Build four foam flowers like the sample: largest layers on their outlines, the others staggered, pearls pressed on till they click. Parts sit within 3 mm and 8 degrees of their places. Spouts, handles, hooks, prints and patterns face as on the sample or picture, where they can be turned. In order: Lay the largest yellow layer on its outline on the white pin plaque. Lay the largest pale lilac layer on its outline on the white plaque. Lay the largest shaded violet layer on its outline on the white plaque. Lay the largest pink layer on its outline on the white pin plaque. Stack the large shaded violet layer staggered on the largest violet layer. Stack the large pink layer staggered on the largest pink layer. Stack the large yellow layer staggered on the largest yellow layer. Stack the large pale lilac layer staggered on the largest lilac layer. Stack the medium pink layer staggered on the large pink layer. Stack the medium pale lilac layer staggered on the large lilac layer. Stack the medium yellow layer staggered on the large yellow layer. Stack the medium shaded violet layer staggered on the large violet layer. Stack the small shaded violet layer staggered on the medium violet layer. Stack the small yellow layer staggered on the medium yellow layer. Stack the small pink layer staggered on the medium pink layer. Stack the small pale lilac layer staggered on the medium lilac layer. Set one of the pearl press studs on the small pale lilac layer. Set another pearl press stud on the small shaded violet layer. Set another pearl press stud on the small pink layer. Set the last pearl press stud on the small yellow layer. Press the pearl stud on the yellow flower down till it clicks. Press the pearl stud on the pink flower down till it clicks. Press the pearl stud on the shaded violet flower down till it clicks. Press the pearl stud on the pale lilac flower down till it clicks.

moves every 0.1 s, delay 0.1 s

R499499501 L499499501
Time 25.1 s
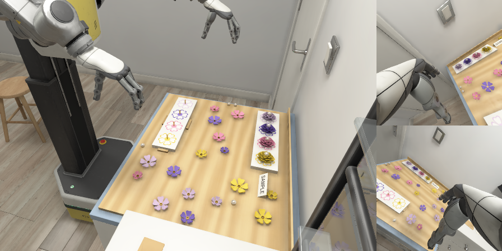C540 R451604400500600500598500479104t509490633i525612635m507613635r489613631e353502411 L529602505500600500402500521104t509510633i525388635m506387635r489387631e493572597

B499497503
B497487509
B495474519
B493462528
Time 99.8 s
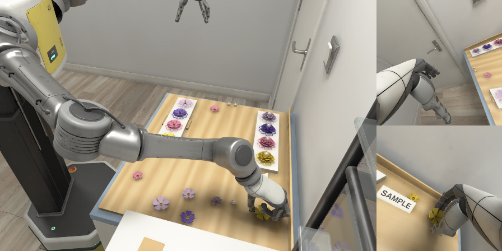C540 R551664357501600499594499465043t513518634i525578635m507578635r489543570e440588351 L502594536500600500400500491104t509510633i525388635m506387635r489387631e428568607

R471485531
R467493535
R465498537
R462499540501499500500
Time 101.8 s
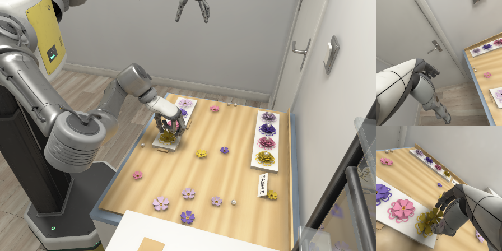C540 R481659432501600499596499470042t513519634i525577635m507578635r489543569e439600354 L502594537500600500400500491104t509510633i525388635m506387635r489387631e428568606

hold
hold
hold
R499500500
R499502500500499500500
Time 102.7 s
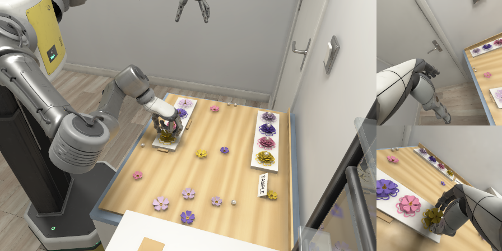C540 R480662434500600499596499472042t513519634i525577635m507578635r489543569e439602354 L502594537500600500400500491104t509510633i525388635m506387635r489387631e428568606

R499508500t500501500
Rt500499500i500501500m500501500
R499500500
Rt500499500i500501500m500502500
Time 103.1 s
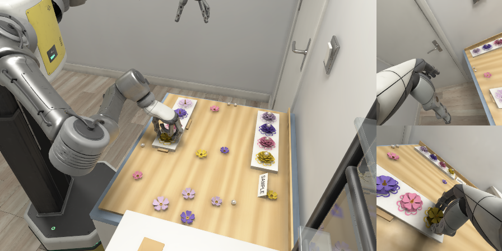C540 R480665434500600499596499472043t513519634i525578635m507578635r489543569e438604354 L502594537500600500400500491104t509510633i525388635m506387635r489387631e428568606

Rt500499500i500502500
Rt499497500i500503500m500503500
Rt499496500i500506500m500507500r500500501
Rt500497500
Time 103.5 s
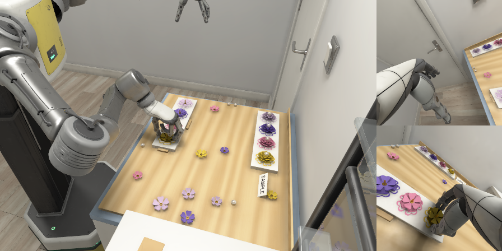C540 R480665434500600499596499472049t513516634i525581635m507581635r489543569e438604354 L502594537500600500400500491104t509510633i525388635m506387635r489387631e428568606

Rt500500499r500500502
R499496499t500501500i500502501
R499488496
R499482490500499499500i500501500
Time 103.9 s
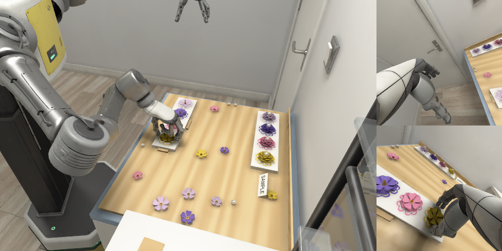C540 R480665433500600499596499472055t513515634i526585635m507586635r489543571e438604354 L502594537500600500400500491104t509510633i525388635m506387635r489387631e428568606

R499483476e486478478
R498488465500499500500t500499500i500502500m500501500e478472471
R498494458500499500500
R498497456500498500500i500501500
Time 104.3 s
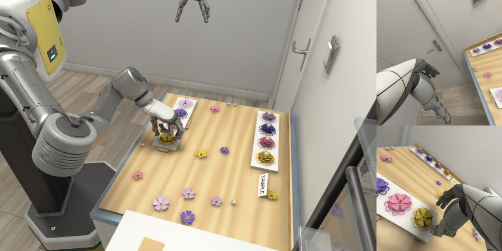C540 R480659425501600499596499473055t513515634i526587635m507587635r489543571e433595346 L502594537500600500400500491104t509510633i525388635m506387635r489387631e428568606

R499498452500498500500
R499499449500498500500
R498500446
R498499446500498500500
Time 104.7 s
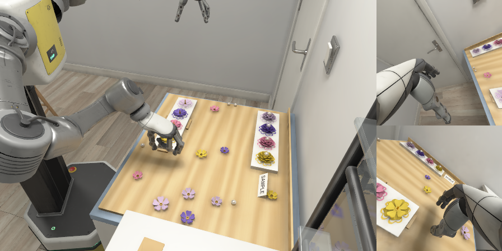C540 R480658405501600499597499476057t513515634i526588635m507587635r489543571e417584334 L502594537500600500400500491104t509510633i525388635m506387635r489387631e428568606

R498499446e464465484
R498499448500498500500e469467490
R499500453
R499503458500499500500
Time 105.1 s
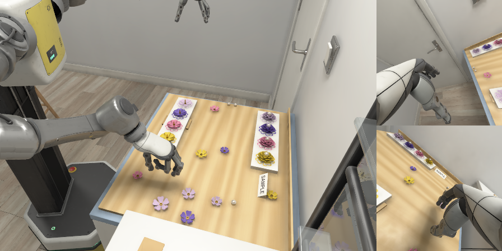C540 R479658381500600500598500479057t513515634i526588635m507587635r489543571e399568326 L502594536500600500400500491104t509510633i525388635m506387635r489387631e428568606

R498510462500499499500
R498515468500499499500
R498517481500499500500
R499515492
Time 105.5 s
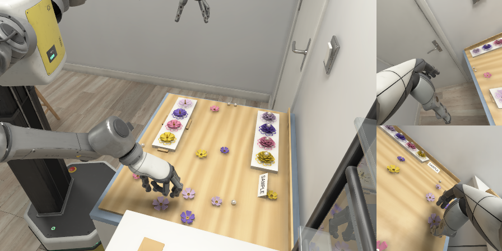C540 R479662367501600500598499480057t513515634i526588635m507587635r489543571e394565325 L502594536500600500400500491104t509510633i525388635m506387635r489387631e428569606

R499509498
hold
hold
R499498502
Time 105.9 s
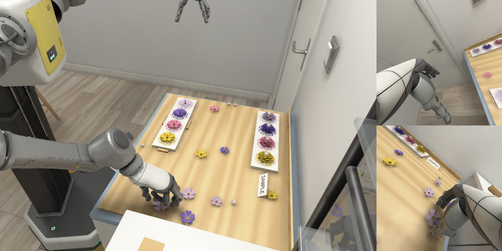C540 R479666365501600500598499481057t513515634i526588635m507587635r489543571e394567325 L502594536500600500400500491104t509510633i525388635m506387635r489387631e428569606

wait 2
R500498502
hold
R499498502
hold
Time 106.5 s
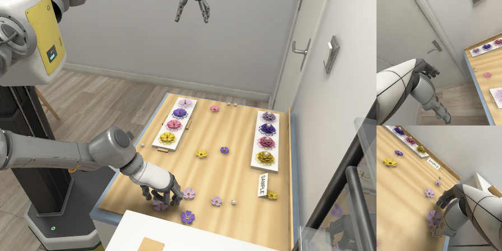C540 R479666365501600500598499481057t513515634i526588635m507587635r489543571e395567325 L502594536500600500400500491104t509510633i525388635m506387635r489387631e428569606

hold
R499503500
R498507499
R498510500
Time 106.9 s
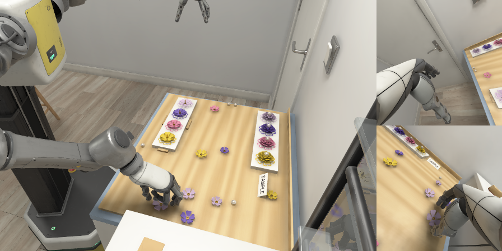C540 R479667365501600500598499481057t513515634i526588635m507587635r489543571e395567325 L502594536500600500400500491104t509510633i525388635m506387635r489387631e428569606

R498510500t500502500i500498500m500498500
R499507500t501505500i500495500m500495500
R499504501t501505500i500495500
Rt501505500i500495500m500495500
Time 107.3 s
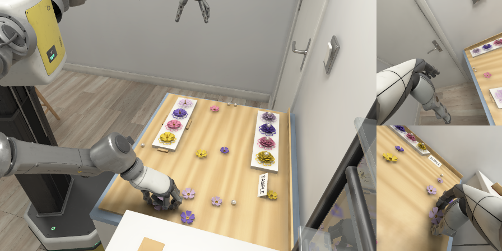C540 R479671365501600500598499481049t513518634i526583635m507583635r489543571e396571325 L502594536500600500400500491104t509510633i525388635m506387635r489387631e428569606

R499500501t501504500i500495500m500495500
Rt501504500i500495500m500495500
Rt500500499i500495500m499500500
Rt500503500i500500499m499500500
Rt500503500i500501500r500500499
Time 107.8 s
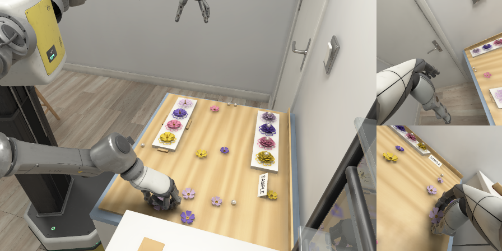C540 R479671365500600500598500481045t513518634i526579636m507580635r489543571e396571325 L502594536500600500400500491104t509510633i525388635m506387635r489387631e428569606

R499499501r500500498
R499491501i500499500m500499499
R499482504
R501473512t500503500i500498500m500498500
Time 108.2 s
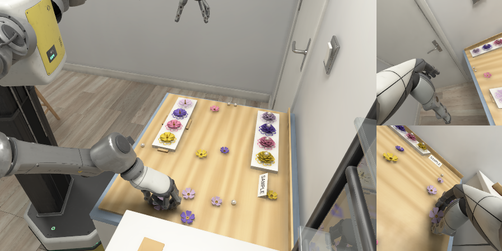C540 R479669365500600500598499481044t513520634i526580635m506580635r489543569e395568325 L502594536500600500400500491104t509510633i525388635m506387635r489387631e428569606

R502470522
R503476532t500503499
R504485540500501500500e521511505
R505493545e529519508
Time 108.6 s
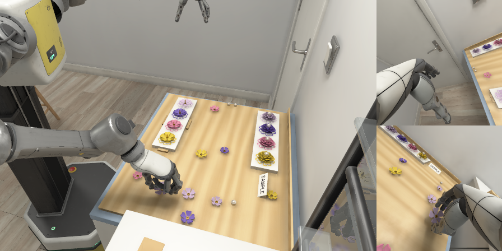C540 R480659375501600500598499480043t514520634i526579636m506579636r489543569e399568326 L502594537500600500400500491104t509510633i525388635m506387635r489387631e428568606

R506497549
R506499552
R507498556500501500500
R507499557
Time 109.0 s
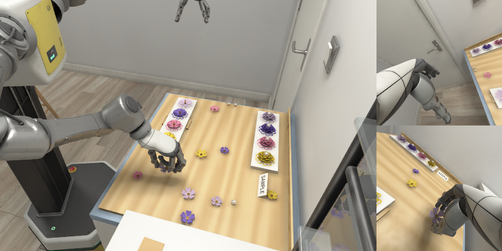C540 R483658395501600500598499480043t514520634i526579636m506579636r489543569e413580331 L502594536500600500400500491104t509510633i525388635m506387635r489387631e428569606

R507499557e546531529
R506499557e546527533
R506499557500501500500
R506500556
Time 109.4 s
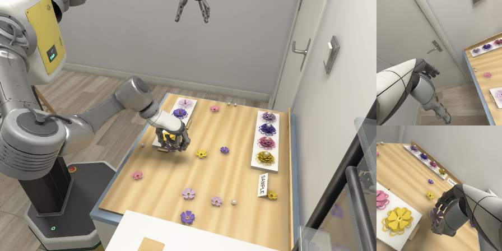C540 R486658415501600500598499479043t514520634i526579636m506579636r489543569e427589340 L502594537500600500400500491104t509510633i525388635m506387635r489387631e428568606

R507499556
R507499556500501500500e539520548
R507499556e537515551
R507499556e533514552
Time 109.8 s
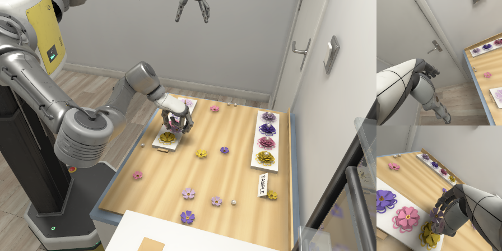C540 R490658441500600500597500477043t514520634i526579636m506579636r489543569e447600363 L502594537500600500400500491104t509510633i525388635m506387635r489387631e428568606

R507499556500501499500e529513553
R506499556
R506498555
R506498552
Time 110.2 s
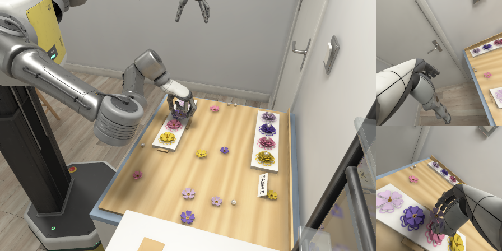C540 R493659465501600499597499476042t514520634i526579636m506579636r489543569e458606385 L502594537500600500400500491104t509510633i525388635m506387635r489387631e428568606

R506499548500501500500e514504549
R505500544e511501545
R504500540e508501540
R503502530e504503530
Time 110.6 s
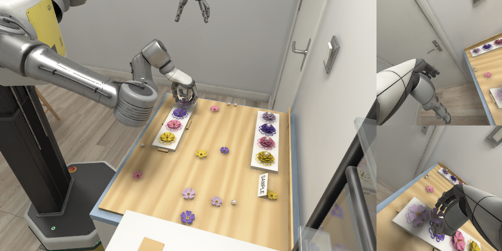C540 R495659482500600499597500475042t514520634i526579636m506579636r489543569e462607400 L502594537500600500400500491104t509510633i525388635m506387635r489387631e428568606

R502503519e501504518
R500502508501500499500e500502509
hold
R499499499
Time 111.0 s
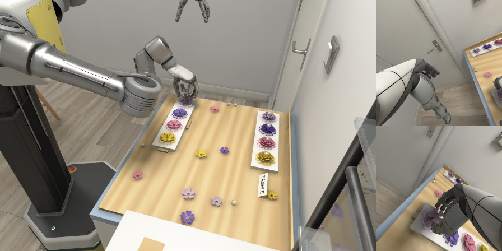C540 R497660492501600499597499475042t514521634i526579636m506579636r489543569e463608410 L502594537500600500400500491104t509510633i525388635m506387635r489387631e428568606

hold
hold
hold
R499499498
R499500497
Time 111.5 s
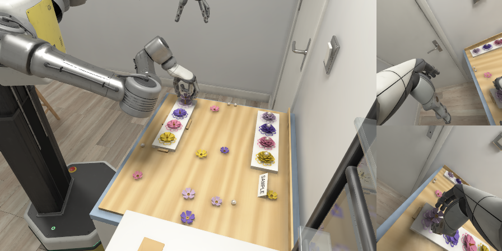C540 R497660492501600499597499475042t514521634i526579636m506579636r489543569e463608410 L502594537500600500400500491104t509510633i525388635m506387635r489387631e428568607

R499500497
hold
hold
R498500499
R498502499
